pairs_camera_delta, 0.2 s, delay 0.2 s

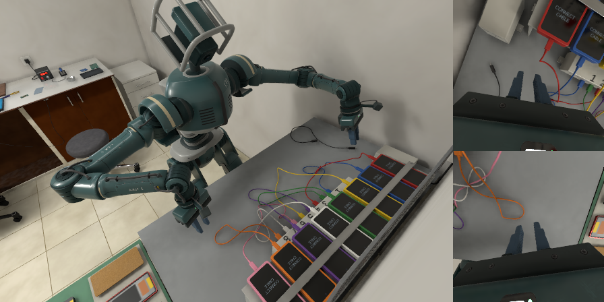R -76 236 721, 24 78 58, -56 60 -57, 23. L 512 -46 907, 36 82 45, -63 57 -53, 22. Base. Camera 766, -10 -74 -66

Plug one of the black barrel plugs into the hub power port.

R: position x=+0 y=+0 z=+0 | L: position x=-41 y=-26 z=+88 rotation rx=-2.7 ry=-19.9 rz=-17.9 | base forward=+0 left=+0 turn_left=+0.0
